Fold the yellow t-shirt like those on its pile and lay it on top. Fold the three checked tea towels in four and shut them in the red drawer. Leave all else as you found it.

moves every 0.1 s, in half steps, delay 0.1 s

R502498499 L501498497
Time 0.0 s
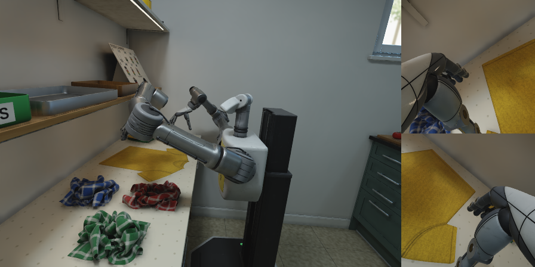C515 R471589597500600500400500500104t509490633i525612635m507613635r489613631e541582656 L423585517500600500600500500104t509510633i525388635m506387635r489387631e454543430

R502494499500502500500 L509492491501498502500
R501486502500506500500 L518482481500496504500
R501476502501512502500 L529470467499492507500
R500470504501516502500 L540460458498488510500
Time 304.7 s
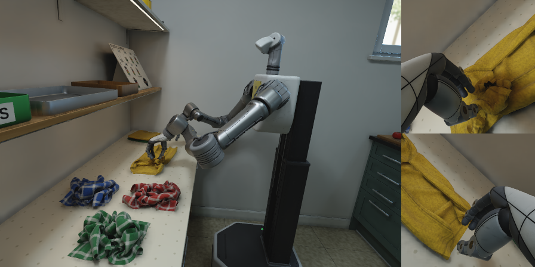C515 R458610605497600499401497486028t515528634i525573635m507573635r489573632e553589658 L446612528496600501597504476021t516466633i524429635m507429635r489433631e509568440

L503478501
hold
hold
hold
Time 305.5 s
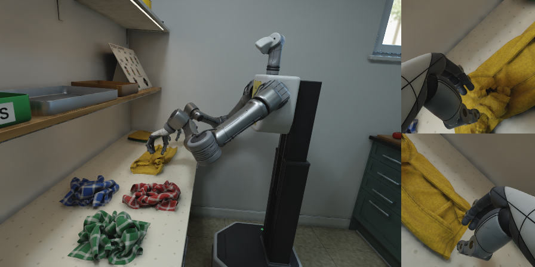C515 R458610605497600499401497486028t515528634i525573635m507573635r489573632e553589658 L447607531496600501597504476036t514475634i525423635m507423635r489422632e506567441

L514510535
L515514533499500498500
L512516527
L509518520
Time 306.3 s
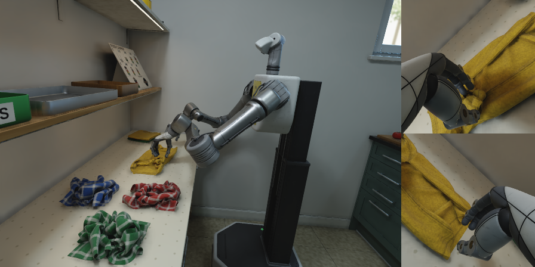C515 R458610605497600499401497486028t515528634i525573635m507573635r489573632e553589658 L451616541498600500597502476037t514476634i525422635m507423635r489422632e506573450

L504524500e503504501
L502516499e503506503
L502508499
hold
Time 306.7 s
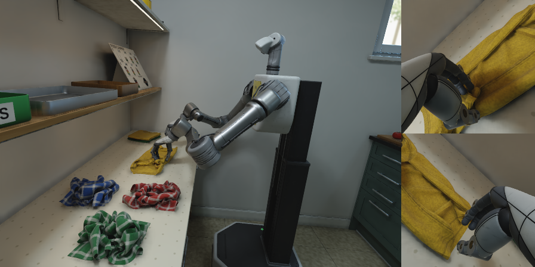C515 R458610605497600499401497486028t515528634i525573635m507573635r489573632e553589658 L451621541498600500597502476037t514476634i525422635m507423635r489422632e507575451

hold
Lt500497500i500501500m500501500r500502500
Lt501494500i500504500m500504500r500506500
hold
Lt501496500i500504500m500504500r500506500
Lt501496500i500504500m500504500r500506500
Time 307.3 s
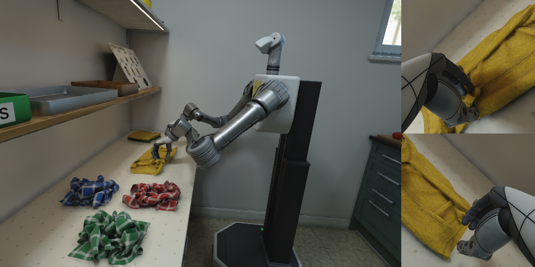C515 R458610605497600499401497486028t515528634i525573635m507573635r489573632e553589658 L451621541498600500597502476029t515471634i525425635m507426635r489427632e507575451

Li500504500m500504500r500506500
Lt501497500i500504500m500504500r500506500
Lt501496500i500504500m500504500r500506500
Li500504500m500504500r500506500
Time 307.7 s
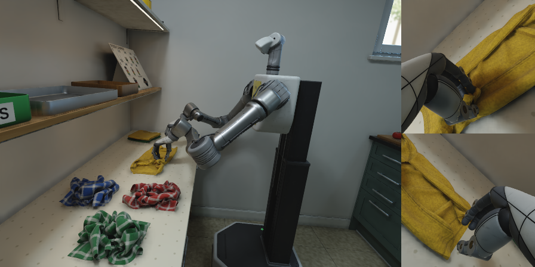C515 R458610605497600499401497486028t515528634i525573635m507573635r489573632e553589658 L451621541498600500597502476021t516467634i525430635m507431635r489434632e507575451

Lt501496500i500504500m500505500r500506500
Lt501496500i500505500m500505500r500506500
Li500505500m500505500r500506500
Lt501496500i500505500m500505500r500506499
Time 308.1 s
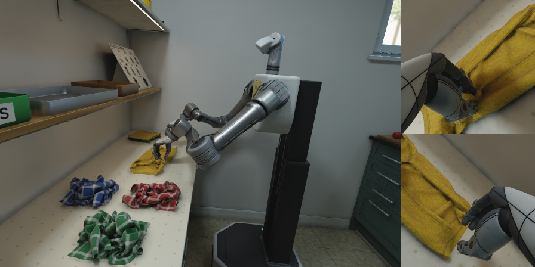C515 R458610605497600499401497486028t515528634i525573635m507573635r489573632e553589658 L451621541498600500597502476011t516463634i525435635m507436635r489441632e507575451

Lt501496500i500505500m500505500r500505499
Li500505500m500505500
Lt501496500i499506500m500505500r500502500
Lt501495500i499506500m500506500
